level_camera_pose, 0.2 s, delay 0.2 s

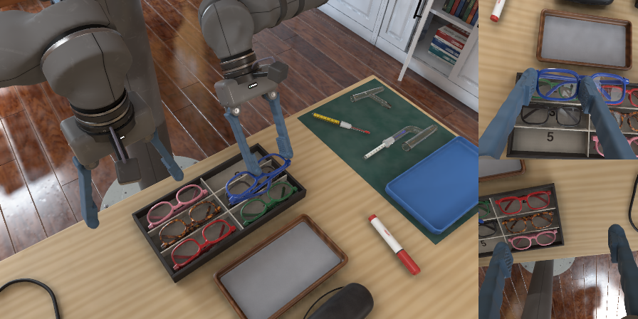R -159 480 334, 0 100 0, -81 0 -59, 124. L 52 555 463, 31 82 -49, -84 -1 -54, 55. Camera 705, 0 77 64, 100 1 0
R460620333500600500419500441124 L513639366531582451416499446055

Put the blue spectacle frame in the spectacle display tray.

L505642389530582452415500447046
